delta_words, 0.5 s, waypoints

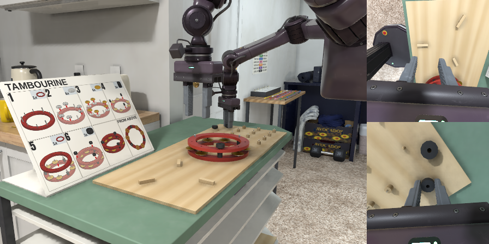R 198 308 1340, 0 100 0, -39 0 92, 25. L 34 138 736, 0 100 0, -78 0 62, 40. Base. Camera 334, 0 22 98, 100 0 0

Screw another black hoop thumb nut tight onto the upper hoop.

R up 64 near 16 ccw 11 close 8 L right 0 tipaway 0 B500500500
